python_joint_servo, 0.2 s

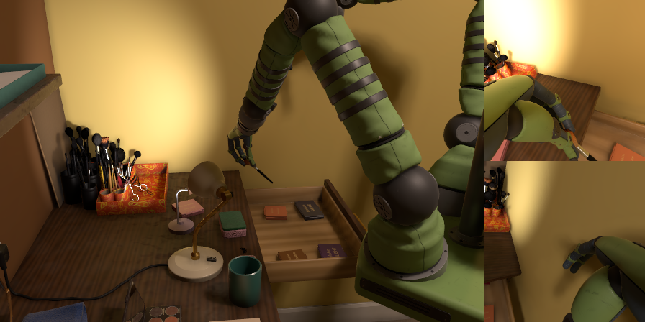R joints -6 1 11 107 -38 46 31, 562 -220 494, 0 0 -100, 100 0 0, 118, tips 15 -28 141, 23 110 144, 6 110 144. L joints -26 33 -9 114 105 -6 -89, 613 13 232, -7 -31 -95, -100 4 6, 16, tips 14 -26 146, 23 -57 144, 6 -58 143. Torso joints 386. Camera -180 1053 765, 58 -73 -38, -78 -62 1
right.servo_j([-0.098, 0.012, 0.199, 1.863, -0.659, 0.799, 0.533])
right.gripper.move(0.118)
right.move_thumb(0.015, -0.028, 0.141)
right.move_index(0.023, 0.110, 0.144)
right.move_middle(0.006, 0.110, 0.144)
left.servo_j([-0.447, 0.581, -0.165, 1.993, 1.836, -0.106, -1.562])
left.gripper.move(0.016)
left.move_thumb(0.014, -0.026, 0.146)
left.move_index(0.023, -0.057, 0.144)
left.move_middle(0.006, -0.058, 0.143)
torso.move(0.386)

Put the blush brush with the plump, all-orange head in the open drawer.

left.servo_j([-0.586, 0.626, -0.360, 2.127, 1.935, 0.169, -1.574])
left.gripper.move(0.001)
left.move_thumb(0.015, -0.031, 0.146)
left.move_index(0.022, -0.053, 0.143)
left.move_middle(0.006, -0.056, 0.142)
